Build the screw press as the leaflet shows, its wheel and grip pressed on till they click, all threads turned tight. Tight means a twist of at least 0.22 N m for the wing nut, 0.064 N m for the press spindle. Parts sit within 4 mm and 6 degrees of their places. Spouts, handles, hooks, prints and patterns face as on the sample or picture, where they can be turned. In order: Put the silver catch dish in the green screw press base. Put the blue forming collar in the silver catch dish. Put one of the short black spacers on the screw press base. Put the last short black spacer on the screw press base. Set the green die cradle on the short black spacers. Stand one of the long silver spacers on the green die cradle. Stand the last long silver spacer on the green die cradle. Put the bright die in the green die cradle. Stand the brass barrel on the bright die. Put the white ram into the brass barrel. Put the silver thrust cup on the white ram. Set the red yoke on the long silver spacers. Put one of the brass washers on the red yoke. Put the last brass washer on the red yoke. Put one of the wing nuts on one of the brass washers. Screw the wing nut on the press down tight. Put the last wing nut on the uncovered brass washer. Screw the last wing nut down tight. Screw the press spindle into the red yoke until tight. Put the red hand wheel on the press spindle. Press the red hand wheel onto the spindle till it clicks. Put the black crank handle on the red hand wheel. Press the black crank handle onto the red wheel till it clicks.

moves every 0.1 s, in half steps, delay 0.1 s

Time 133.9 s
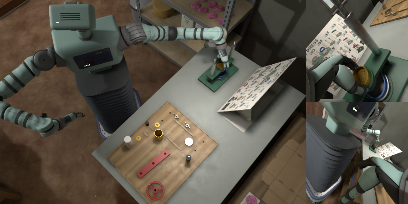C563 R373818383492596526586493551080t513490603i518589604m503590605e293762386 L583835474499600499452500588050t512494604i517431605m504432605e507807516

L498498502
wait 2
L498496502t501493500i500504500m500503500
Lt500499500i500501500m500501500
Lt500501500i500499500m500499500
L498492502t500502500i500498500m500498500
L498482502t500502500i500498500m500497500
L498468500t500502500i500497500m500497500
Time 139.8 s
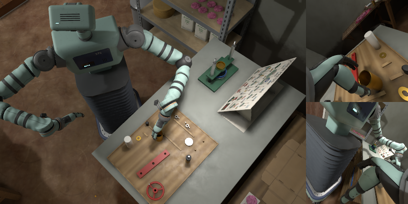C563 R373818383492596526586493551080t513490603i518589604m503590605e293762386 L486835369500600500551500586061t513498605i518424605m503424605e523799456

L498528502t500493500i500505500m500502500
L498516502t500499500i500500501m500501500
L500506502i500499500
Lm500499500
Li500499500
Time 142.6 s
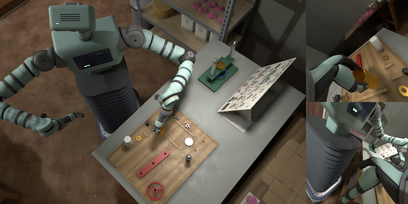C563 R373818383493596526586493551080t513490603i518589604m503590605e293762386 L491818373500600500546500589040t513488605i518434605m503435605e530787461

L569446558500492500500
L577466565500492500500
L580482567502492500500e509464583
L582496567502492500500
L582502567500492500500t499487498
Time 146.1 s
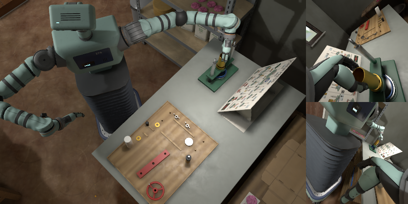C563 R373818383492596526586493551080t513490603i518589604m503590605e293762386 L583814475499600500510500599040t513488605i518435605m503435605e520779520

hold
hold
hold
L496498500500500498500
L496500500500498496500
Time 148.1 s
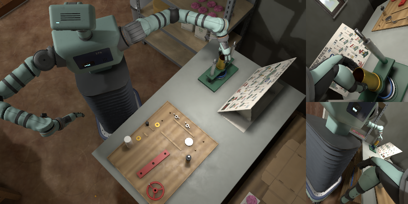C563 R373818383492596526586493551080t513490603i518589604m503590605e293762386 L582817474501600501454500589041t512488605i518435605m504435605e510783530

L496496502
L498500500
L498504500
L498504500t502487498
L498502500
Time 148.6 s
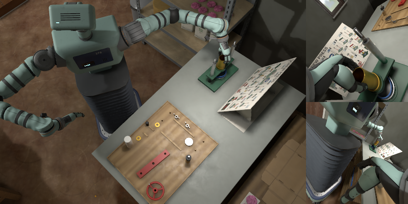C563 R373818383492596526586493551080t513490603i518589604m503590605e293762386 L582818474501600501454500589041t512488605i518435605m504435605e510784530

L496500500500500502500
L496498502
hold
hold
Lt500490499i500506499m500504499
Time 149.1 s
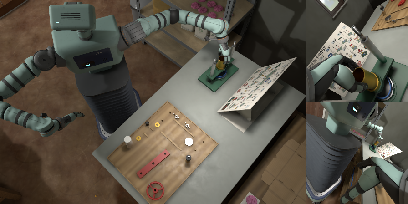C563 R373818383492596526586493551080t513490603i518589604m503590605e293762386 L582820474500600501454499589041t513488605i518435605m504435605e510785530

Lt500497500i500502500m500501500
L498494502t500501500i500499500m500499500
L498490502t500501500m500498500
L498480500t500502500i500498500m500498500
L498468500t500502500i500497500m500497500
L496444500500508498500t500505500i500494500m500494500
L494418499500514500500t500506500i500492500m500492500
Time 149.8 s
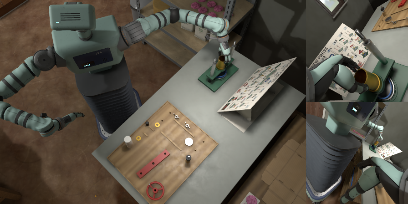C563 R373818383492596526586493551080t513490603i518589604m503590605e293762386 L582815474501600501455499589047t512491605i518432605m504432606e511781530

L487404493500520500500i500494500
L477400482500526500500
L459414466500528500500t500501500
L440436453500528500500
L427468441500528502500
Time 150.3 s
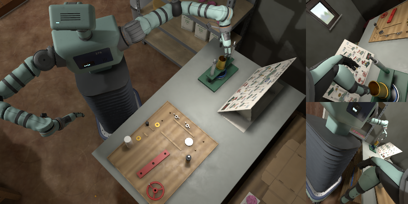C563 R373818383492596526586493551080t513490603i518589604m503590605e293762386 L577793469501600501473499596059t512497605i518425605m503425606e515770530

L419496435498528502500
L420514433498526502500
L422524431498526502500
L422528431498526502500
L424530431500526502500
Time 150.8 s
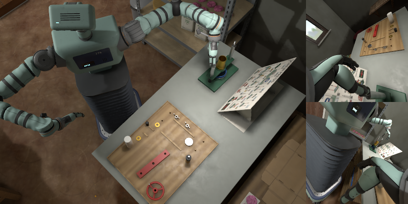C563 R373818383492596526586493551080t513490603i518589604m503590605e293762386 L555793449501600501501499600059t512497605i518425605m503425606e516770528

L424534431500526502500
L424536429498526502500
L426536429498524502500e523516464
L428536431498524502500
L428536431498524500500
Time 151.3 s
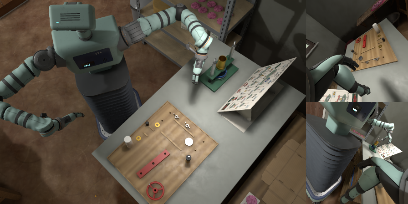C563 R373818383492596525586493551080t513490603i518589604m503590605e293762386 L535803430501600501525499597059t512497605i518425605m503425606e523772519

L426538429498524500500
L424536429498524502500
L424534431498524502500
L422530431496522502500e529494424
L422526431496522502500e525506418
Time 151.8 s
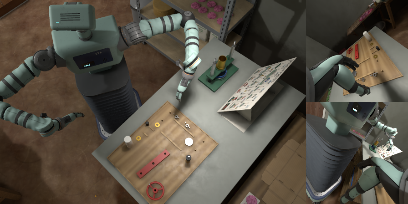C563 R373818383492596525586493551080t513490603i518589604m503590605e293762386 L517813413501600501544498590059t512497605i518425605m503425606e530769505

L422524433498522502500e520524409
L420520433498522502500e510550405
L416516432498522500500e501566400
L412512432498522500500
L409508434498520502500
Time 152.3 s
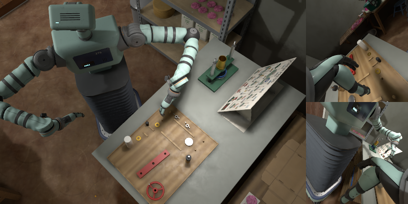C563 R373818383492596525586493551080t513490603i518589604m503590605e293762386 L496820394501600501561499579059t512497605i518425605m503425606e534777480

L409502436498520502500
L409496440498520502500
L407492440498520500500
L407492442498520500500
L407494444498520502500e446526403
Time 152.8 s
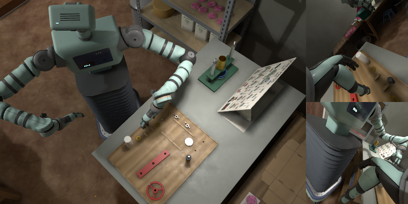C563 R373818383492596525586493551080t513490603i518589604m503590605e293762386 L471821377500600501575499566059t512497605i518425605m503425606e527789452

L411496444498518502500e440524410
L416502449498516500500
L429512458498514500500
L446520469498512502500
L469518483498508502500
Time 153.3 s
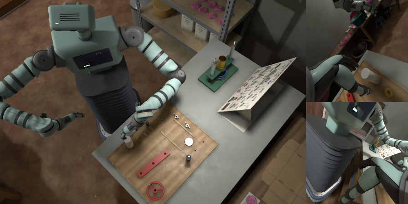C563 R373818383492596526586493551080t513490603i518589604m503590605e293762386 L449822362500600501585499552059t512497605i518425605m503425606e512793429

L487514493498504500500
L494508499
hold
hold
hold
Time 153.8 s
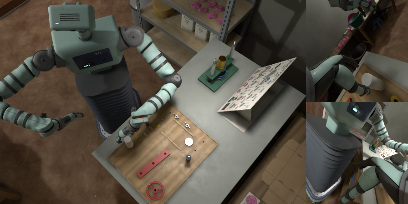C563 R373818383493596526586493551080t513490603i518589604m503590605e293762386 L444826359500600500587500549059t512497605i518425605m503425606e508795426

hold
hold
L504498502
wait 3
L502508502t500497500i500504500m500505500
L502520504
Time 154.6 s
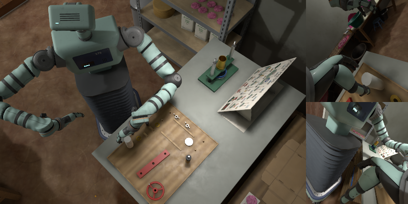C563 R373818383493596526586493551080t513490603i518589604m503590605e293762386 L444827359500600500587500549058t512497605i518425605m503425606e508796427

L502532504t500497500i500504500
L502540502t500497500
L500534502i500502500
L500520504t500500499i500501500
Lt500499500i500502500m500501500
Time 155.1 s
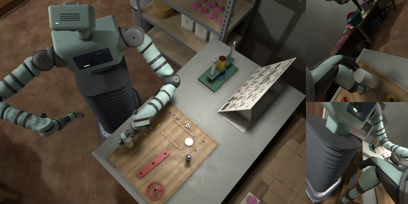C563 R373818383493596526586493551080t513490603i518589604m503590605e293762386 L445836359500600500587500549051t513493605i518430605m504429606e506800428

L500500502i500499500m500500499
Lt500499500i500499500
Li500499500m500499500
Lt500498500i500503500m500503500
Lt500495500i500505500m500505500
Lm500505500
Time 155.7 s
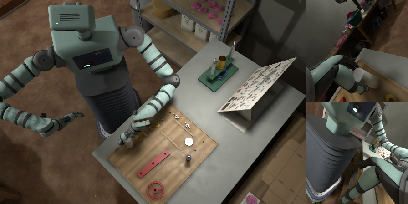C563 R373818383493596526586493551080t513490603i518589604m503590605e293762386 L445836359500600500587500549048t513492605i518431606m504431605e506801429

Lt500495500i500505500m500505500
Lt500496500i500505500m500505500
Lt500496500i500505500m500505500
Lt500496500i500506500m500505500
Lt500501500i500501500m500502500
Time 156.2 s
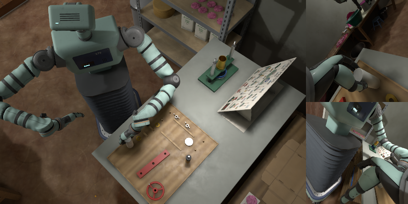C563 R373818383493596526586493551080t513490603i518589604m503590605e293762386 L444836359500600500587500549035t513486605i518438606m504438605e506801429

Lt500494499i500504499
Lt501486497i499508498m500502499
L502496502t501480495i499511497m500504498
L502490502t501482496m500505498
L502480504t501482496i500512497m500507498
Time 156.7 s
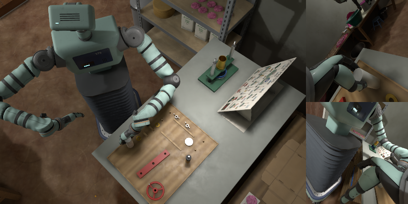C563 R373818383493596526586493551080t513490603i518589604m503590605e293762386 L445836359500600500587500549032t513484604i518439605m503438605e506801429

L511468509i500513497
L527458518500496500500
L551456535500492502500
L576462551500490502500e555482559
L587464558500488500500e560480571
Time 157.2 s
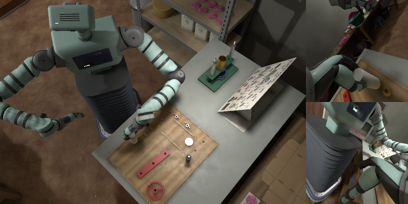C563 R372818383493596526586493551080t513490603i518589604m503590605e293762386 L453827365500600500585501553032t513484604i518439605m503439605e513796433

L591466558500486500500e558470577
L591468558502486500500e553464581
L591468560502486500500
L591470560502486500500
L591470558502486498500
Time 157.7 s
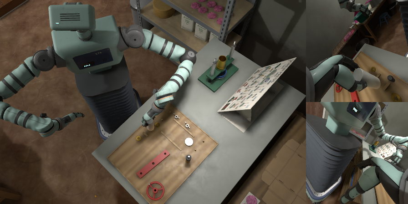C563 R373818383493596526586493551080t513490603i518589604m503590605e293762386 L480818382499600500577501564032t513484604i518439605m503439605e531785460

L591470556502486498500
L593472556500486500500e516448588
L593474556500486500500e509450585
L593474556502484500500e503444581
L593474556502484500500e496452570
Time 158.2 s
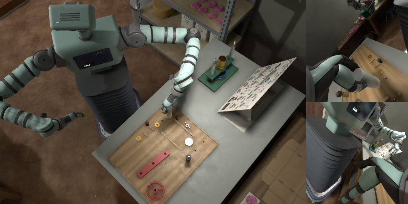C563 R373818383493596526586493551080t513490603i518589604m503590605e293762386 L505811397499600500567501574032t513484604i518439605m503439605e535770484

L595474556500484498500
L597476557500484498500
L596476554502484498500
L596476554502484498500
L596478554502484500500
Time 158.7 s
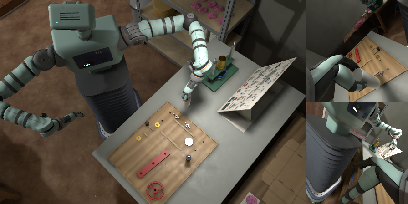C563 R373818383493596526586493551080t513490603i518589604m503590605e293761386 L532805411500600500555500583032t513484604i518439605m503439605e531765500

L598478555500484500500
L595478556500484498500
L593476560502482498500
L591476564502482498500
L588476568502484498500
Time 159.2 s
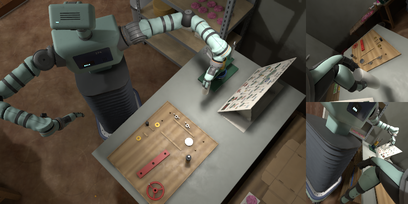C563 R373818383492596526586493551080t513490603i518589604m503590605e293761386 L555800425499600500543501590032t513484604i518439605m503439605e530766505

L584474572500482498500
L577472579500482498500
L569470584502482500500
L554470593502482500500
L541470600502482498500
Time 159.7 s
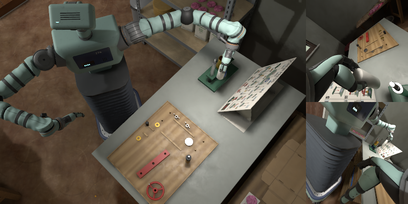C563 R373818383492596526586493551080t513490603i518589604m503590605e293761386 L577793448499600500527501596032t512484604i518439605m503439605e528764510

L529472605502482498500
L517478604502482498500
L510494589502484500500
L508510569502488500500
L504516543500492500500
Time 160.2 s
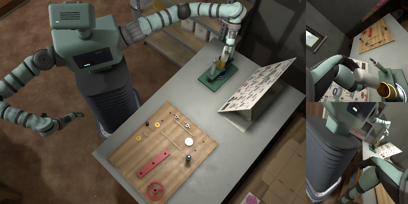C563 R373818383492596526586493551080t513490603i518589604m503590605e293762386 L582790470499600500514500599032t512484604i518439605m503439605e524764517

L500514522500494500500
L499508510
hold
hold
hold
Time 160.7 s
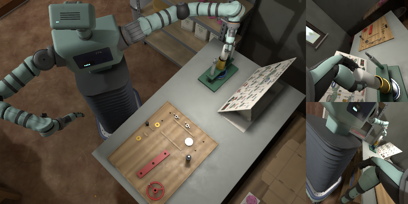C563 R373818383492596526586493551080t513490603i518589604m503590605e293762386 L583793475499600500510500599032t512484604i518439605m503439605e522766520

hold
L496496502
L494494501
Lt502482496i499512497
hold
hold
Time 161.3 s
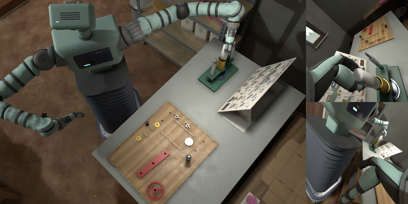C563 R373818383492596526586493551080t513490603i518589604m503590605e293762386 L583793475499600500510500599032t513484604i518439605m503439605e522766520

L494500499
L492502499
L494500499
L496500502
L498502502
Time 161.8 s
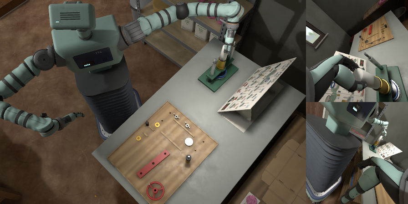C563 R373818383492596526586493551080t513490603i518589604m503590605e293762386 L582794474499600500510500599032t513484604i518439605m503439605e522767521

L498504502
L498504502
L496504502
hold
hold
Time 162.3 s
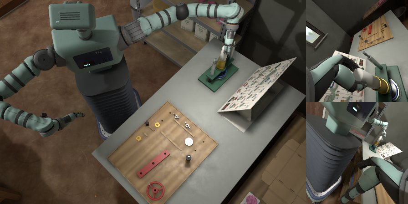C563 R373818383492596526586493551080t513490603i518589604m503590605e293762386 L582796474499600500510500599032t513484604i518439605m503439605e522769521

hold
L498504502
L498518502
L498534502
L498548502
